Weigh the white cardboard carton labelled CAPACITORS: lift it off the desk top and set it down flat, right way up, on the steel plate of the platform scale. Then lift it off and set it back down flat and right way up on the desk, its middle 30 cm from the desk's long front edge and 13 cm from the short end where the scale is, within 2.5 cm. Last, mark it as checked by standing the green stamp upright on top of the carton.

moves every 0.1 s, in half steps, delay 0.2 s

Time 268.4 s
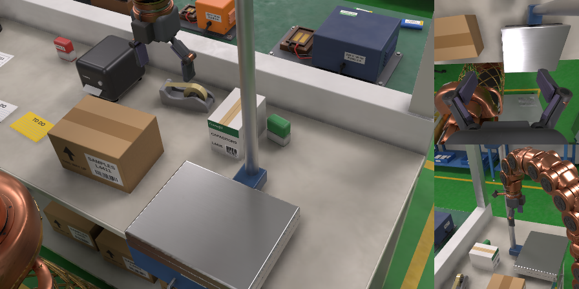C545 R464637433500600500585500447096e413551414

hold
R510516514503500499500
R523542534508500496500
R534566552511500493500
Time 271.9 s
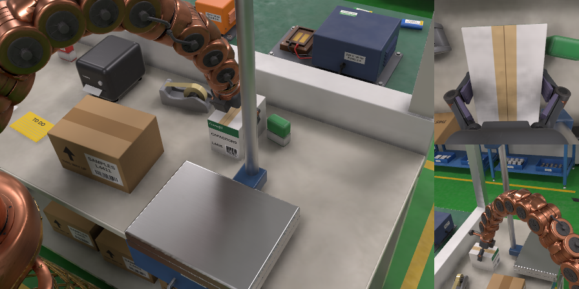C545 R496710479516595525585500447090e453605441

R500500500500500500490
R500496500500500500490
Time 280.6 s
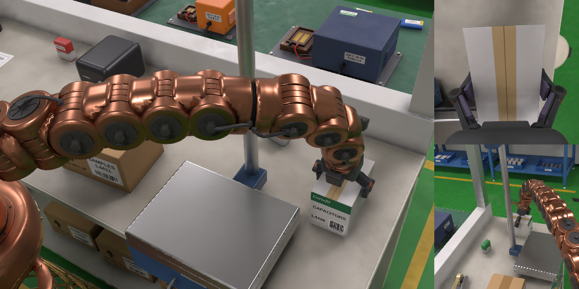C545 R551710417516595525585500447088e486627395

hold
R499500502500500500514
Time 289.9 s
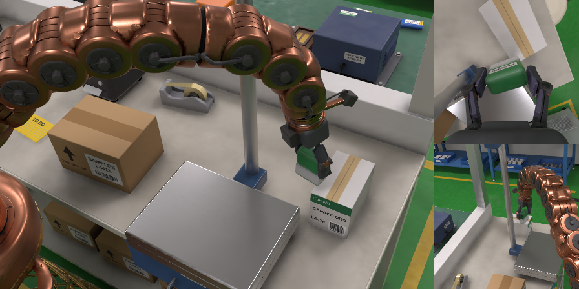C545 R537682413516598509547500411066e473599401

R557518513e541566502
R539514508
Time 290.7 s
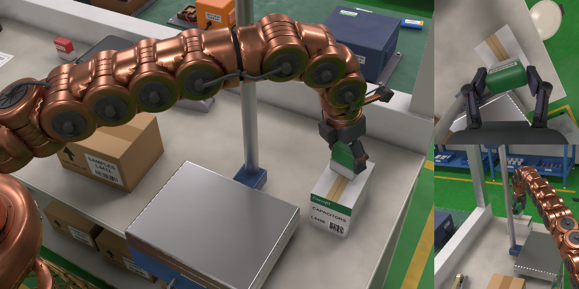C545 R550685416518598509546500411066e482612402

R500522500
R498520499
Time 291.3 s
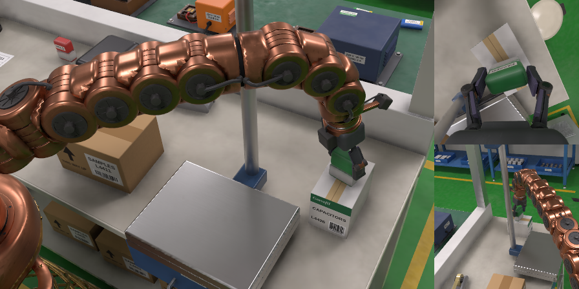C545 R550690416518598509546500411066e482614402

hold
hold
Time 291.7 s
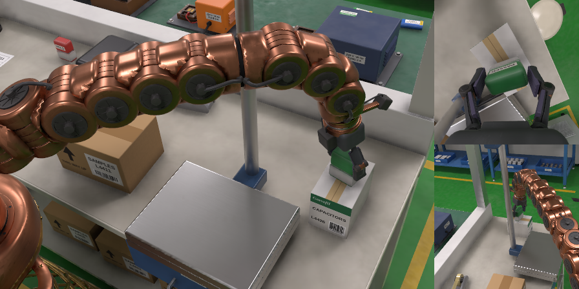C545 R551690416518598509546500411077e482614402

hold
hold
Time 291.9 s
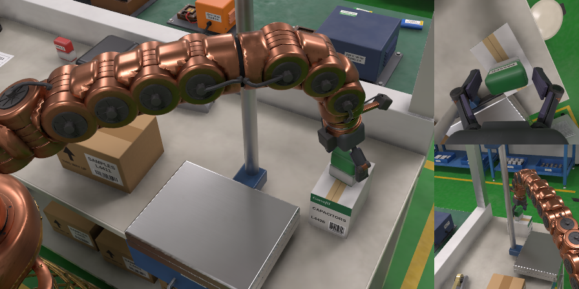C545 R551690416518598509546500411093e482614402

hold
R498486499
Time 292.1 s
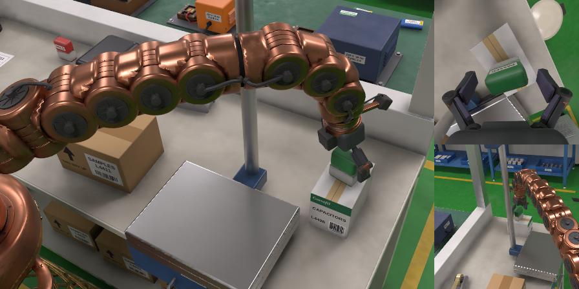C545 R551690416518598509546500411096e482614402

R496462499
R490440497
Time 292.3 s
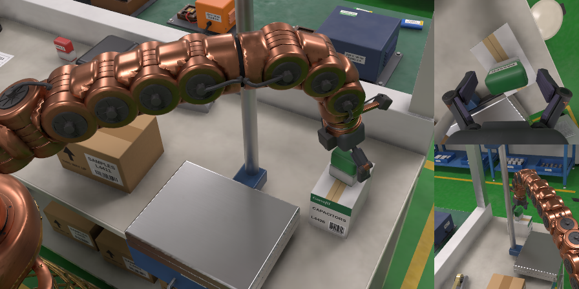C545 R550688416518598509546500411096e482614402

R483426495
R471420493
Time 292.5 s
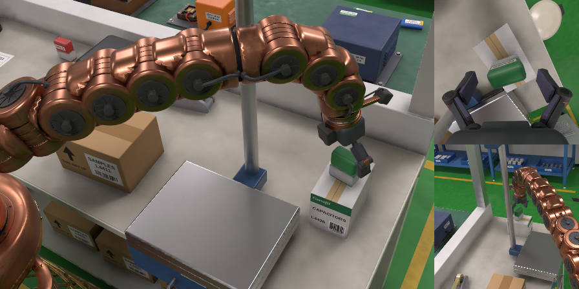C545 R549683416518598509546500411096e481609402

R456422493
R449434490
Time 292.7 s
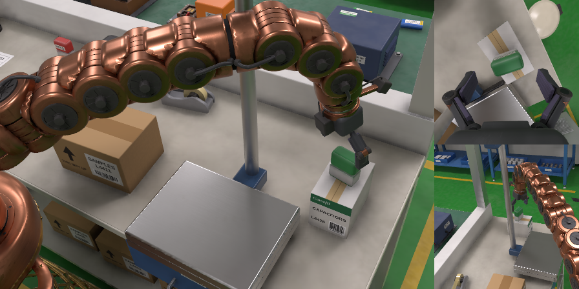C545 R545673415518598509546500411096e477602401

R449444490
R462462494
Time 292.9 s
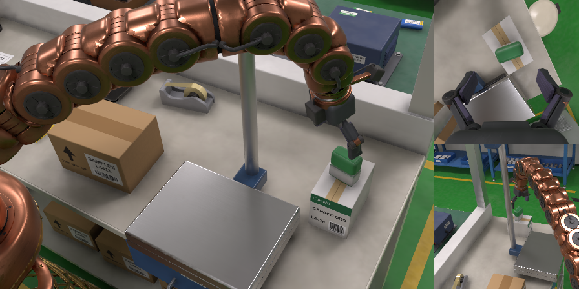C545 R541668414519598509546500411096e472593400

R484482499
hold
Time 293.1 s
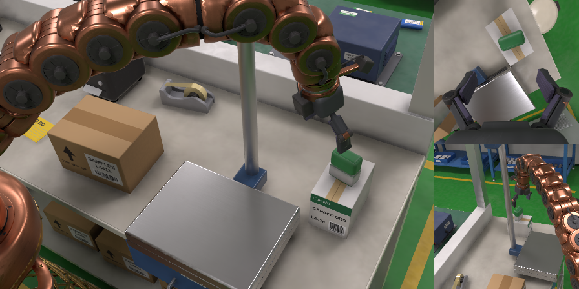C545 R536663413518598509546500411096e468587399

R500498500
hold
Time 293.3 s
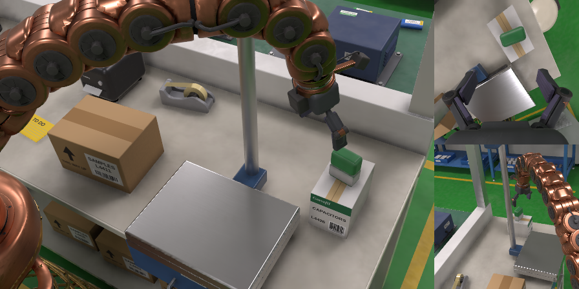C545 R536663413518598509546500411096e468587399

hold
hold
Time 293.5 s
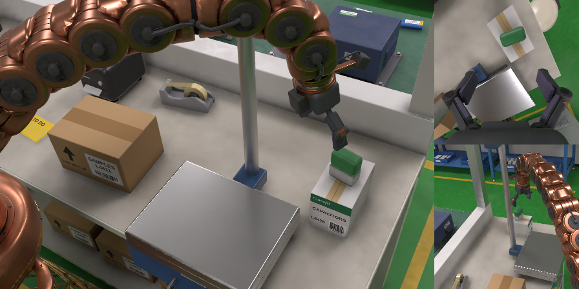C545 R536663413518598509546500411096e468587399

hold
R500500500
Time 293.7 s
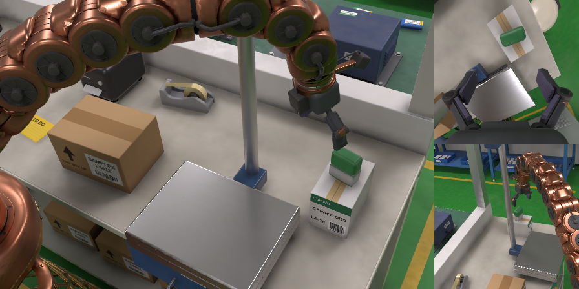C545 R536663413518598509546500411096e468587399

hold
hold
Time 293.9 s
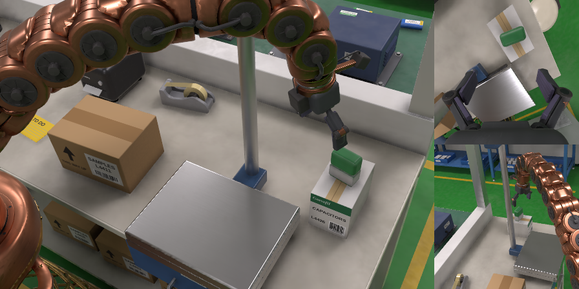C545 R536663413518598509546500411096e468587399

hold
hold
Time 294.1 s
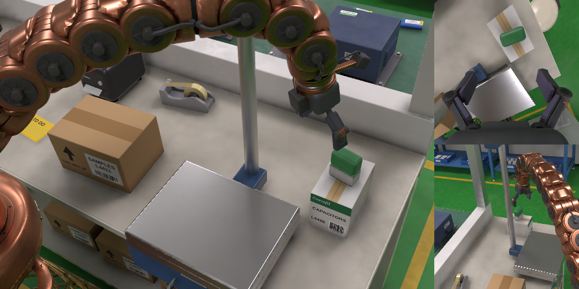C545 R536663413518598509546500411096e468587399

hold
hold
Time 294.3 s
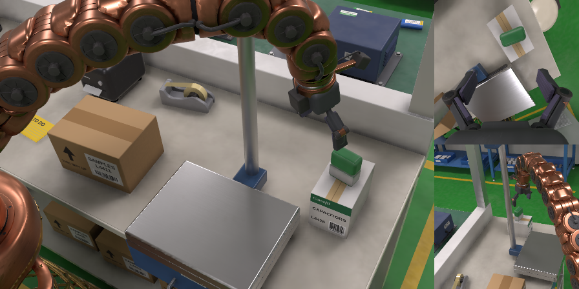C545 R536663413518598509546500411096e468587399

done
